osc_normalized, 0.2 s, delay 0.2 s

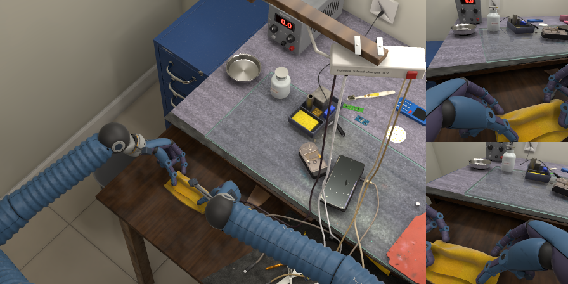R 627 326 23, -9 57 -82, 98 -9 -17, 20, tips 16 16 144, 15 66 142, 6 35 76, -9 31 71. L 625 441 23, -5 -65 -76, -98 -12 17, 19, tips 16 -16 145, 15 -66 142, 6 -35 75, -9 -31 71. Camera -44 -324 1731, 40 37 -84, 65 -76 -2

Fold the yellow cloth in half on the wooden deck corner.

[0.054, -0.001, 0.020, 0.000, 0.000, 0.000, 0.67, 0.000, 0.000, 0.000, 0.000, 0.000, 0.000, 0.000, 0.000, 0.000, 0.000, 0.000, 0.000, 0.059, 0.002, 0.024, 0.000, 0.000, 0.000, 0.66, 0.000, 0.000, 0.000, 0.000, 0.000, 0.000, 0.003, -0.001, 0.010, 0.000, 0.000, 0.000]
